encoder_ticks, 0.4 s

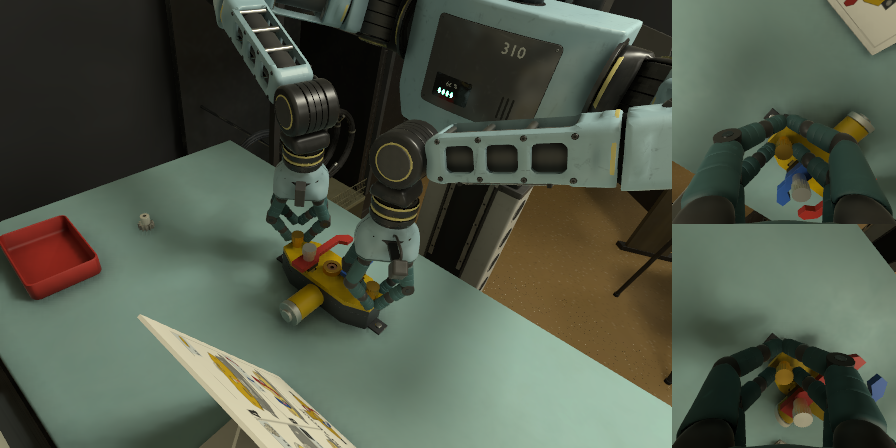R joints 105 39 -116 117 -83 74 123, 383 -130 76, -7 -5 -100, -65 76 1, 0, tips 19 -7 128, 19 5 127, -19 16 131, -19 -15 131. L joints 106 22 -116 109 -86 70 34, 413 50 77, 6 5 -100, 65 -76 0, 0, tips 19 9 128, 19 -5 127, -19 -16 131, -19 16 131. Torso joints 704. Base. Camera 796 229 524, -65 -45 -62, -64 76 12
3245,2487,723,3380,1098,2887,3451,0,19,-7,128,19,5,127,-19,16,131,-19,-15,131,3251,2294,733,3283,1069,2840,2438,0,19,9,128,19,-5,127,-19,-16,131,-19,16,131,704,0,0,2048

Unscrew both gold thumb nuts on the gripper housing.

3243,2487,728,3383,1036,2896,2770,1,19,-8,127,19,4,126,-19,4,126,-19,-2,126,3269,2285,715,3278,1145,2850,3116,0,19,3,125,19,4,122,-19,6,121,-19,-5,121,703,0,0,2048
